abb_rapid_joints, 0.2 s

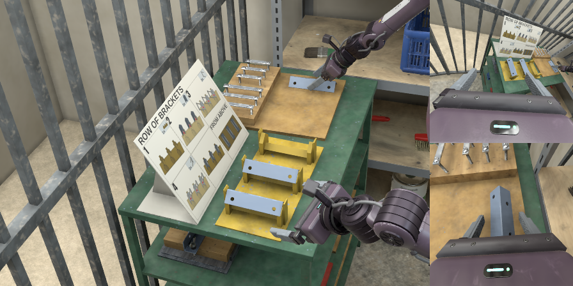R joints 8 83 -60 68 7 10 -86, 440 -658 37, 69 -10 -72, -15 -99 0, 78. L joints -34 46 54 137 -68 8 -93, 409 282 340, 66 -55 -51, -46 -84 30, 110. Torso joints 862. Base. Camera 305 1174 1238, 21 -75 -62, -98 -20 -9
T_ROB_R: MoveAbsJ [7.7,82.7,-60.2,68.2,6.9,10.0,-85.6], vmax, fine, tool0;
T_ROB_R: g_MoveTo 77.6;
T_ROB_L: MoveAbsJ [-33.9,46.3,54.2,136.9,-68.4,7.9,-93.2], vmax, fine, tool0;
T_ROB_L: g_MoveTo 110.0;
Set_torso [861.9];
Set_base [0.0,0.0,0.0];

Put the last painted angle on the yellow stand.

T_ROB_R: MoveAbsJ [8.2,80.8,-60.0,66.2,6.4,10.1,-86.7], vmax, fine, tool0;
T_ROB_L: MoveAbsJ [-34.0,46.2,54.3,137.0,-68.4,7.9,-93.2], vmax, fine, tool0;
Set_base [0.0,0.1,0.0];
